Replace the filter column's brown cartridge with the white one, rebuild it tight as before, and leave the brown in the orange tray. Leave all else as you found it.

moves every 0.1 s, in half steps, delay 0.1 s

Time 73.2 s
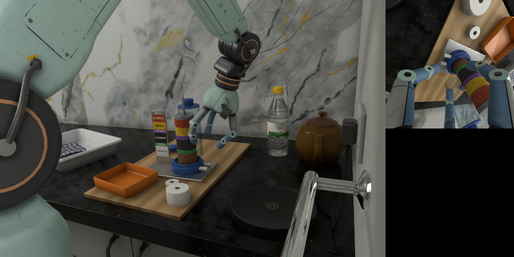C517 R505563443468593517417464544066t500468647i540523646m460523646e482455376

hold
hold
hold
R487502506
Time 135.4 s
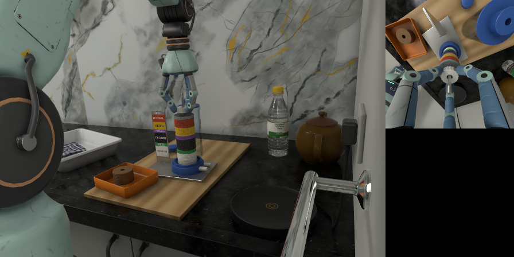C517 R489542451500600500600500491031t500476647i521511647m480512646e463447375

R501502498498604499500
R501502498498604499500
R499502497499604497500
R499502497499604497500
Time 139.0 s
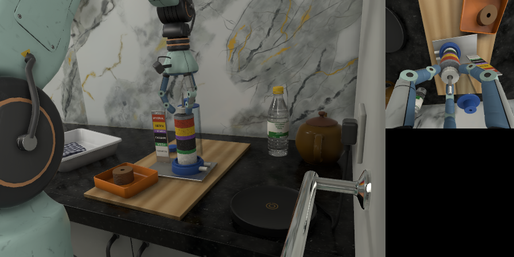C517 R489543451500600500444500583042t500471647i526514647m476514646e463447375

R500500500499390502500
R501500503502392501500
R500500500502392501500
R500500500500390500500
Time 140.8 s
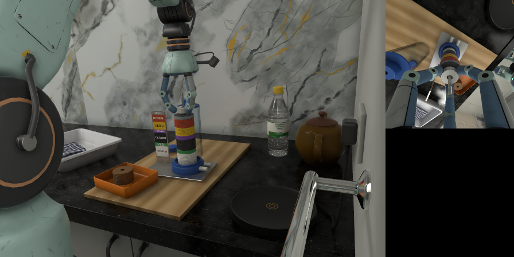C517 R489543451500600500451500413032t500476647i521512647m479513647e463448375

Rt500503499i496498498m504498498
R500500500500524500500i496497498
R500500500500566500500t500504499i495497498m505497498
R500500500501594498500
R500500500499602497500
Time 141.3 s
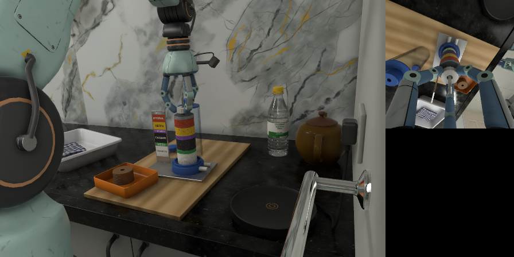C517 R489543451500600500426500433031t500477646i520511646m480512646e463448375

R502500501498604499500
R502500501500604500500
R502500501501604498500
R502500501501604498500
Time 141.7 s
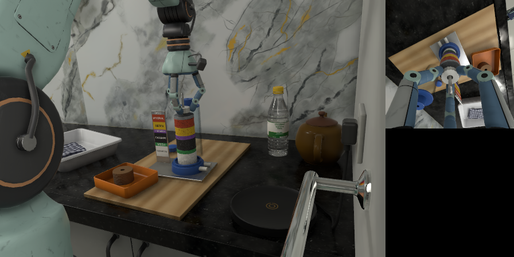C517 R489543451500600500400500496031t500477646i520511647m480513646e463448375

R502500501500604500500
R502500501500604500500
R502500501498604499500
R503500499498604499500
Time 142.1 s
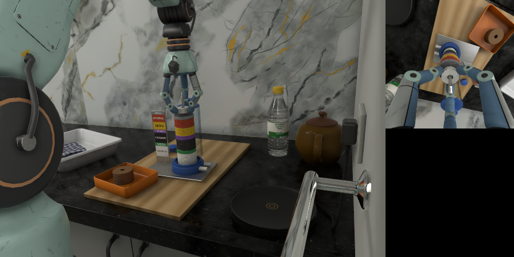C517 R489543451500600500427500568031t500477646i521511647m480513646e463448375

R503500499501604498500
R503500499501604498500i494498498m502496499
R501500498500604500500
R503500499498604499500
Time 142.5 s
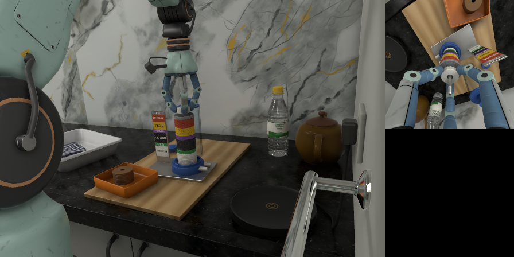C517 R489543451500600500497500600031t500477647i521511647m481513646e463448375

R503500499498604499500
R501500498501604498500
R501500498501604498500
R501500498498604499500
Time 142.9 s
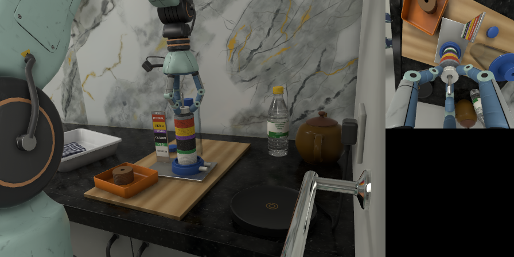C517 R489543451500600500569500572031t500477647i521511647m480512646e463448375

R501502498498604499500
R501502498501604498500
R501500498501604498500
R501500498498604499500
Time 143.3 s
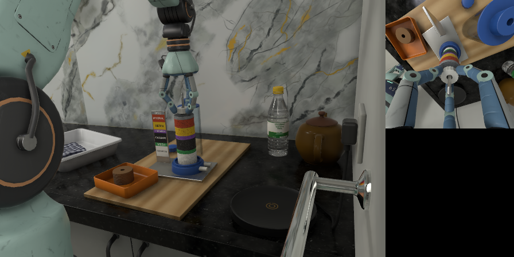C517 R489543451500600500600500502031t500476647i521511646m480511646e463448375

R501500498498604499500
R500500500500606500500
R500500500501606498500
R500500500499604497500
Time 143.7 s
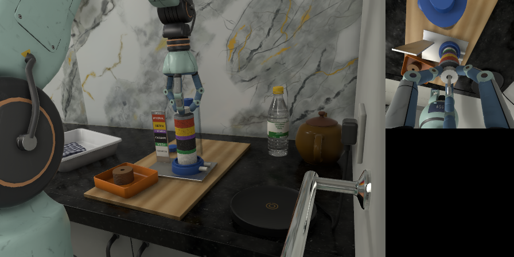C517 R489543451500600500571500430031t500476647i520511646m479511646e463448375

R500500500498604499500
R500502500500602500500
R500500500501580498500t500504498m504499498
R500500500500538500500
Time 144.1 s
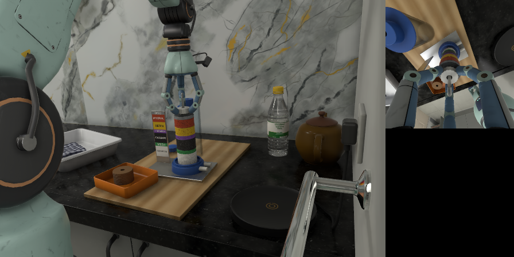C517 R489543451500600500500500400031t500476647i520511646m479511647e463448375

hold
hold
R500500500500496500500t500503499i496499499m503498499
R500500500500490500500t500501500i499499500m501499500
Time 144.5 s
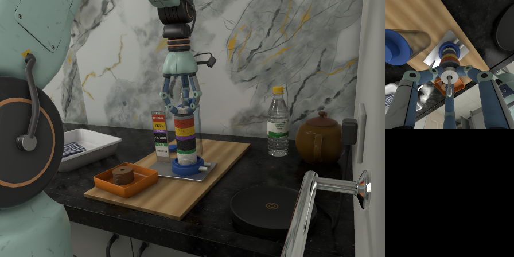C517 R489543451499600500484500401031t500477646i520511646m479512646e463448375

R500500500500482500500t500499500i501500500m499501500
R500500500500470500500t500497500i503501500m497502500
R500500500500438500500t500496500i504502500
R500500500500408500500m498502500
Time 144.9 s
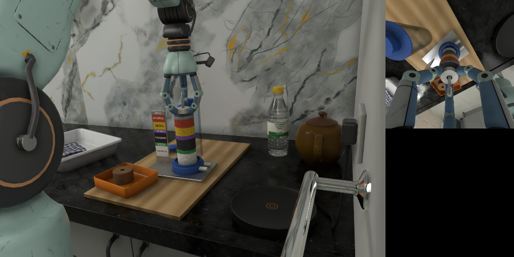C517 R489543451500600500498500400034t500475646i521512647m478512646e463448375

R500500500500396500500i503502500m499501500
R500500500501390503500t500499500
R500500500501390503500t500499500
R500500500500392500500
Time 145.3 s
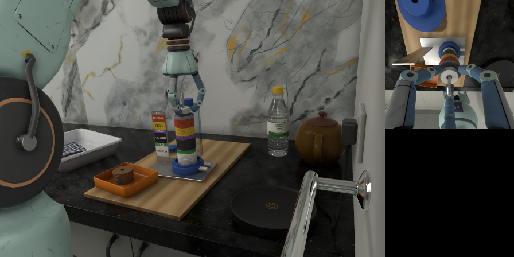C517 R489543451500600500567500426040t500472646i524514647m476514646e463448375

R500500500500390500500
R500500500501392503500m499501500
R500500500501392503500
R500500500500390500500
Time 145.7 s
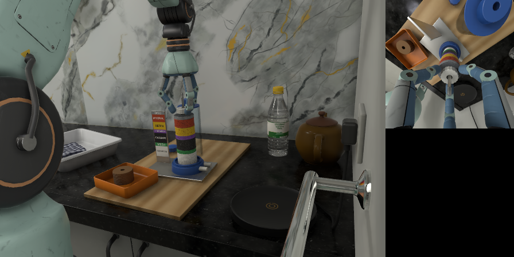C517 R489543451500600500600500498041t500471646i525514647m476514646e463448375

R500500500500390500500
R500500500499392502500
R500500500499392502500
R500500500501392503500
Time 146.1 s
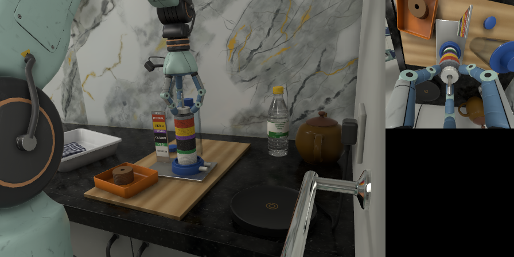C517 R489543451500600500568500573042t500471646i525514647m475515646e463448375

R500500500501390503500
R500500500500392500500
R500500500500392500500
R500500500500392500500
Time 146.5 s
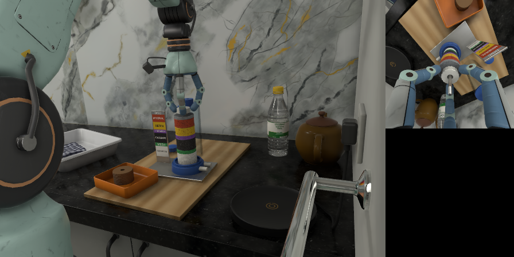C517 R489543451500600500493500600042t500471646i525514647m475515646e463448375

R500500500499392502500
R500500500499392502500
R500500500502392501500
R500500500502392501500
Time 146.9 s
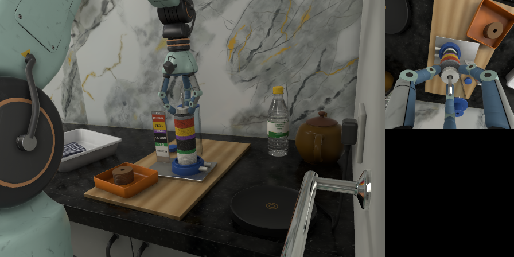C517 R489543451500600500416500554042t500471646i525514647m475515646e463448375

R500500500499392502500
R500500500499392502500
R500500500502392501500
R500500500502390501500
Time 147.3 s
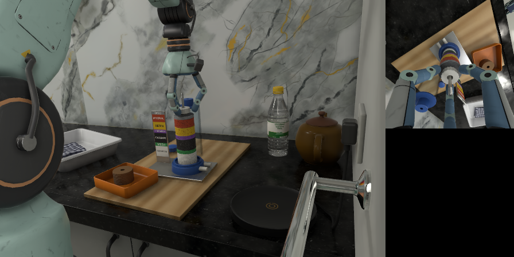C517 R489543451500600499401500485042t500471646i525514647m475515646e463448375

R500500500500392500500
R500500500500398500500
R500500500500436500500
R500500500500478500500
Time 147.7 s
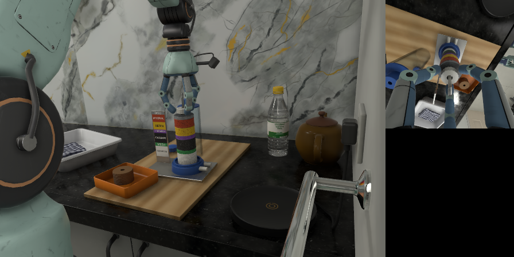C517 R489543451500600500443500418042t500471646i525514647m475515646e463448375

hold
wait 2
Rt500505500i496497500m504498500
hold
Ri496497500m504498500
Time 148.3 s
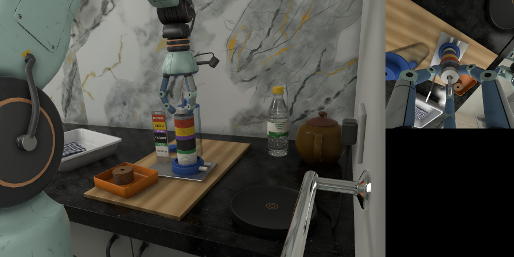C517 R489543451500600500451500413040t500472646i524514647m475514646e463448375

Rt500505500i495498500m504497500
Ri495498500m504497500
Rt500501499i497499499m502499499
Rt500502499i496498498m504498498
hold
R500500500500524500500i497498498
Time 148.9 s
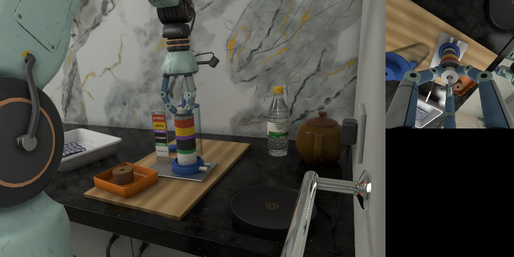C517 R489543451500600500451500413032t500476647i520512647m479512647e463448375

R500500500500566500500m503498499
R500500500500596500500
R500500500500606500500
R500500500498606499500
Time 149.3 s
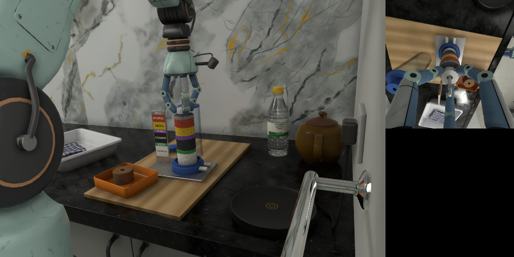C517 R489543451500600500419500442031t500477647i521511646m479513646e463448375

R500500500498608499500
R500500500501606498500
R500500500501608498500
R500500500498606499500
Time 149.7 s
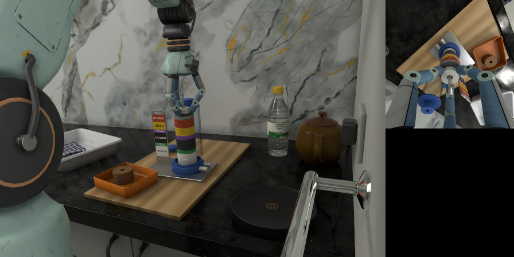C517 R489543451500600500402500519031t500477647i521511646m479513646e463448375

R500500500498608499500
R500500500500606500500
R500500500501606498500
R500500500499606497500
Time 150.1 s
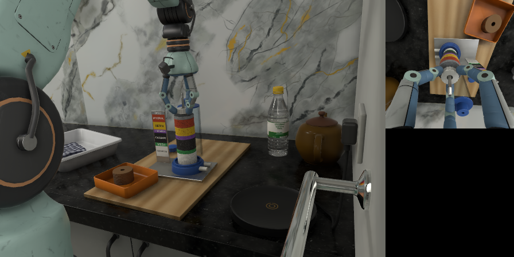C517 R489543451500600500446500584031t500477647i521511646m479513646e463448375

R500500500498606499500
R500500500500606500500
R500500500501608498500
R500500500501608498500
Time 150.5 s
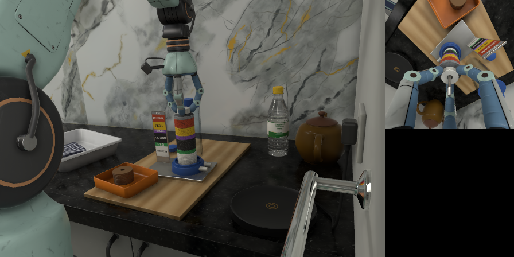C517 R489543451500600500523500597031t500477647i521511646m479513646e463448375

R500500500500608500500
R502500501500606500500
R502500501500608500500
R500500500499608497500t500503499i496500499m502497499
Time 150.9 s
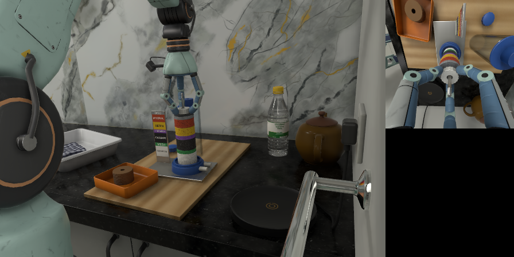C517 R489543451500600500587500550031t500477647i521511646m479513646e463448375

R501500498499606497500
R501500498500606500500
R500500500500606500500
R500500500501582498500
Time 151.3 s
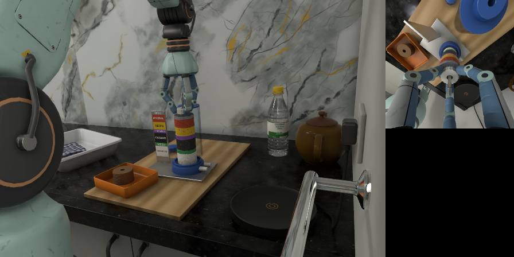C517 R489543451500600500593500462031t500477647i521511646m479512646e463448376

R500500500501540498500
hold
hold
hold
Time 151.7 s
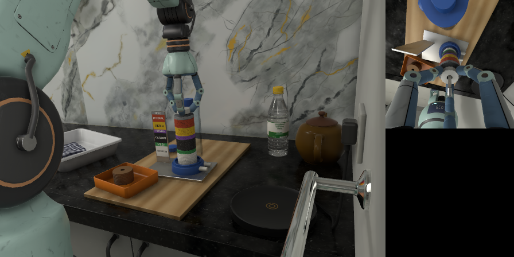C517 R489543451500600500579500438031t500477647i521511646m479512646e463448375

hold
R500500500500530500500t500505498i494498498m504496498
R500500500500558500500
R500500500498568499500m505496498
R500500500498564499500
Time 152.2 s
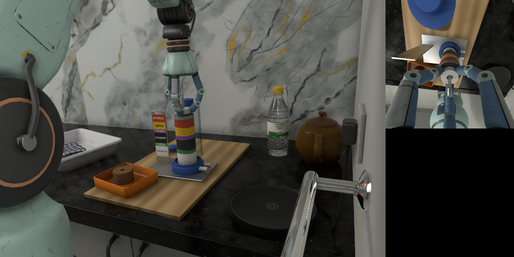C517 R489543451500600500564500423030t500477646i520511646m480512646e463448375

R500500500500540500500t500505498i493498498
Ri493499498m503495498
hold
hold
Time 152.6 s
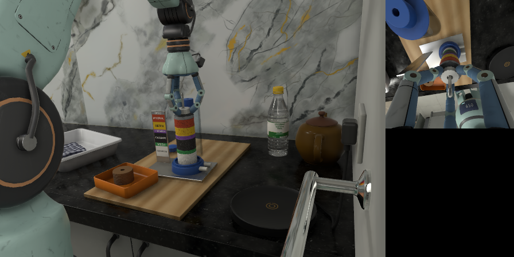C517 R489543451500600500538500407030t500477646i521510646m481513646e463448376

hold
R500500500500530500500t500506498i491500498m504493498
R500500500500560500500i491500497
R500500500500570500500i490500497m504492497
R500500500499564497500
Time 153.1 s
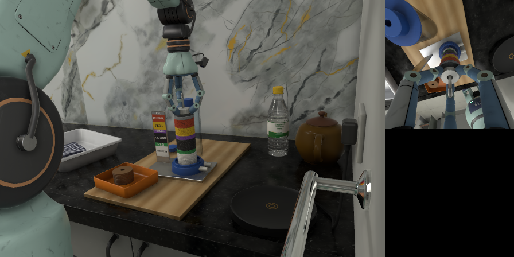C517 R489543451500600500517500401030t500477646i521510646m481513646e463448376

R500500500498540499500
R500500500500514500500
Ri490502497m503489497
hold
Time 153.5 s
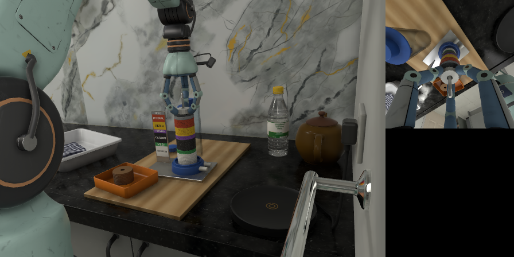C517 R489544451500600500486500401030t500477646i521509646m480514646e463448376

hold
Rt500503499i495501499m502495499
R498498499t500499500i500499500m501501500
R498496499t500497500i502501500m500504500
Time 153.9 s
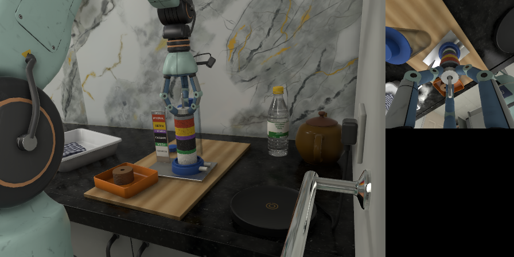C517 R489543451500600500487500401031t500477646i521509646m479512646e463448376

R498494499t500496500i503502500m498504500
R500484500500498500500t500489500i508507500m491506500
R500472500500488500500t500479500i519515499m481510500
R501460503500458500500t500478500i519514500m481509500
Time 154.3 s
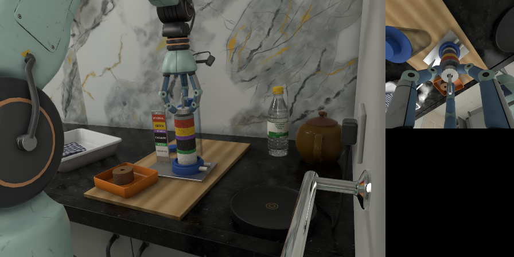C517 R489542451500600500487500401040t500472647i525511647m477516647e463447375

R502450508500426500500i513510500m486506500
R502448517499412502500i506504500
R502452524499410502500t500498500
R502462536499410502500
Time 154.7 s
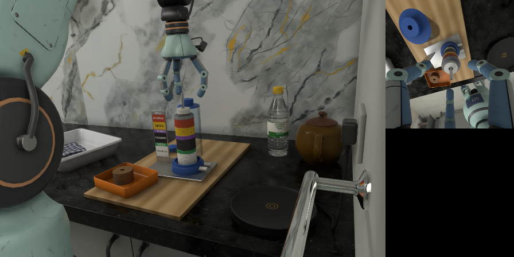C517 R489531453500600500534500406082t500451647i542524647m458525647e462446374

R504470544502410501500
R505482551502408501500
R506490554499410502500
R505500556499410502500
